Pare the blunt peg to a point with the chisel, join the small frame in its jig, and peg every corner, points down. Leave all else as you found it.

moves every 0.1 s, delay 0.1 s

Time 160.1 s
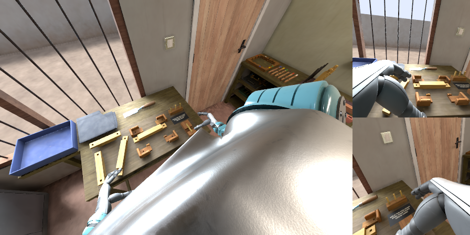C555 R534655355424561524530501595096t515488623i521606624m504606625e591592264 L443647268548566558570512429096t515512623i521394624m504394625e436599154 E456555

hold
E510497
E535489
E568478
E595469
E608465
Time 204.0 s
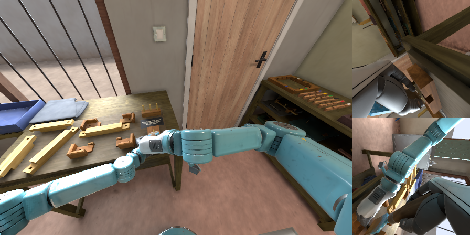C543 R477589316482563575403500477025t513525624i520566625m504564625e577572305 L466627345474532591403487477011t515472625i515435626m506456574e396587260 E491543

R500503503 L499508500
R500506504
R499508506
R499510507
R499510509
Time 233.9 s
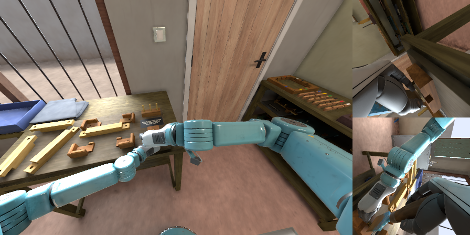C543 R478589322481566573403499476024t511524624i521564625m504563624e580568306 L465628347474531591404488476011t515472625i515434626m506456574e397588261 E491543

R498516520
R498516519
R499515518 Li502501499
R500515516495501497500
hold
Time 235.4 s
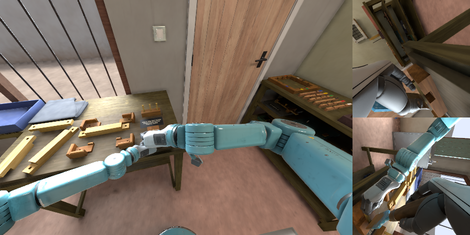C543 R479589321482561577403500477024t514525624i521566625m504563624e581569304 L465627345493529596401487497011t515472625i516435625m506456574e391584258 E491543

R503511487505500501500 L499504499502510500500
R502514487506500501500 L498507500502508500500
R502515488507500501500 L499508500501507500500i499500500
R502516489507500501500 L498510500501506500500
R503516489506500502500 L499510500
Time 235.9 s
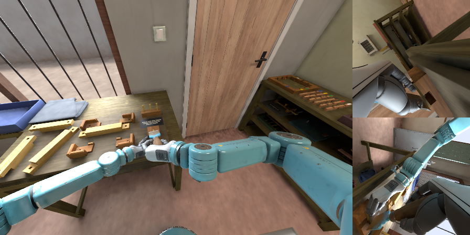C543 R481595316480551583403500477024t513525624i521565625m504563624e582578299 L465628346510525596402487513010t515472625i515437625m506456574e390585255 E491543

R503515490505500501500 Li500498501
R501510494503500500500 Li500497501
Li500496501
R500501500
Rt502522494 Li500495501
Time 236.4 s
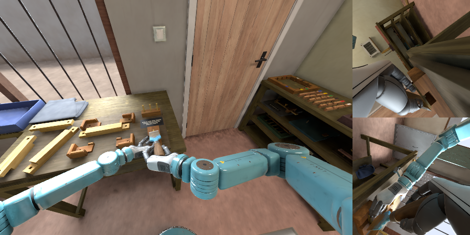C543 R481600313480544587403500477025t512525624i521565625m504563624e584584294 L465628346512523597402487515010t515472625i515437625m506456574e391587254 E491543

Li500495501
R501502499 Li500494501
R501503497 Li500494501
R501506495498500500500 Li500493501
R501510496e502501498
R501513497497500499500 Li500493501
R501515498 Li500493501
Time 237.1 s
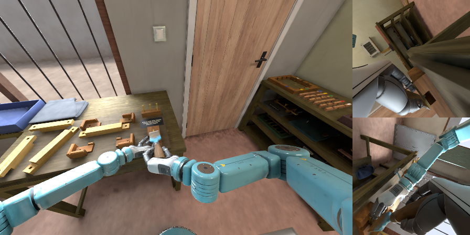C543 R482602311479544587403499477025t510524624i520565625m504563624e584586293 L465628346512523597402487515010t515472625i515436625m506456574e391587254 E491543

R500514501 Li500493501
R500510506
R499507510t507523494i500488497m501494498
R499507512 Li500493502
R499505508
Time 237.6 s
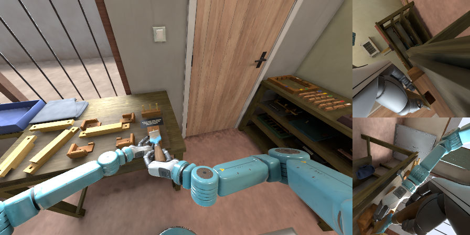C543 R481605312479543588403499477025t508524624i521563625m504565625e585587292 L465628346511523597402487514011t515472625i515434625m506456574e391587254 E491543

Rt509523494i500489496 Li501494501
R500504503 Li501495501
hold
hold
R500491507492501498500 Li501496501
R499477512490500497500
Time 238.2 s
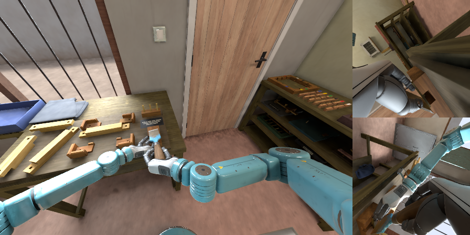C543 R481605313478542588403499477024t508524624i522563625m504565625e585587292 L465628346511523597402487515012t515472625i515434626m506456574e391587254 E491543

R498469514490500497500
R497467513492500497500
R496466518490501497500
R494466525489500497500
R493466529488500498500e493460520 Li502496501
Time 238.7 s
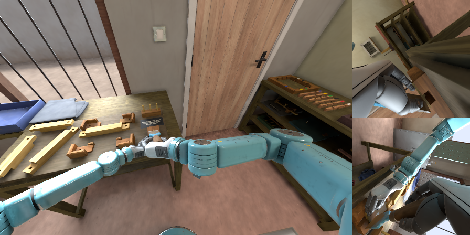C543 R480592319481556581403500477025t514524625i523565625m504564625e582574302 L465628346511523597402487515011t515472625i515434626m506456574e391587254 E491543

R493468528489500498500e493462516 Li502497500
R494474526490500498500e493470512
R495481523491500498500e493478508
R495486522491500498500t501522493i498487496m500493497e492482506
R495486522492500499500e491483505
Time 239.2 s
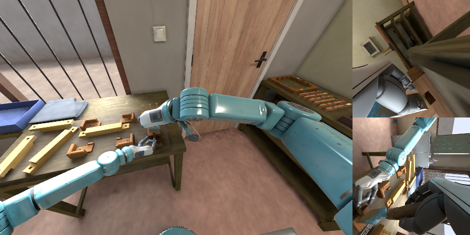C543 R477578332484571568403500477025t515525625i523565625m504564625e578556309 L465628346512523597402487515011t515472625i515434625m506456574e391587254 E491543

R495487523492500499500 Li502497501
R495487523492500498500t500521494i498486496m501492496
R495488524492500498500
R495489522492500498500
R496493514495500499500 Li502498501
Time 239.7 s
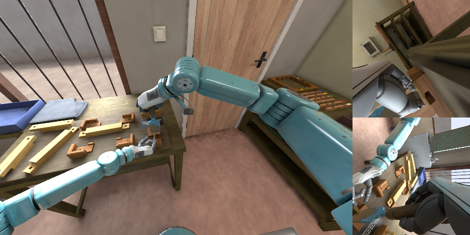C543 R474572343486582556403500477025t514525624i522565625m504565626e572549312 L465628346512523597402487515011t515472625i515434625m506456574e391587254 E491543

R498497505
Rt500521494
R501499501
hold
hold
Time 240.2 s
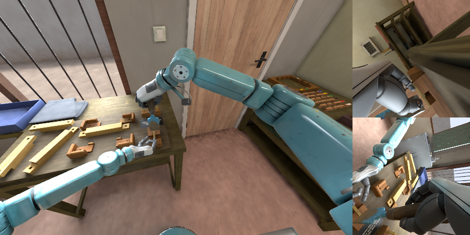C543 R473570347487585552403500477025t513525624i522565625m504565626e569547313 L465628346512523597402487515011t515472625i515434625m506456574e391587254 E491543

hold
R501500500
Rt499521494m501491495
R500500500500500500500
hold
hold
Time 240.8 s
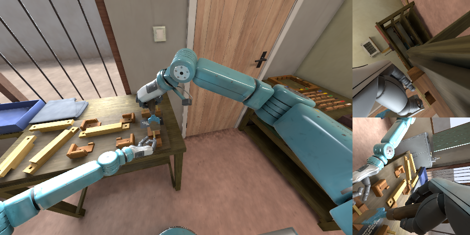C543 R474571347487585552403500477025t512525624i522565625m504565625e569547313 L465628346512523597402487515011t515472625i515435625m506456574e391587254 E491543

Li503498501
R499499503
R496499507
R494498511500500500500
R493498512
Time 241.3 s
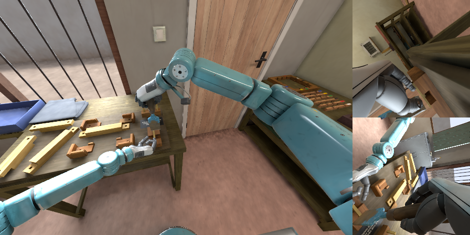C543 R473571348487585551403500477025t511525624i522564625m504565625e568547313 L465628346512523597402487515011t515472625i515435626m506456574e391587254 E491543

R493499512
R493499512500500500500
R493499512
R493499512 Li502498500
R495502510
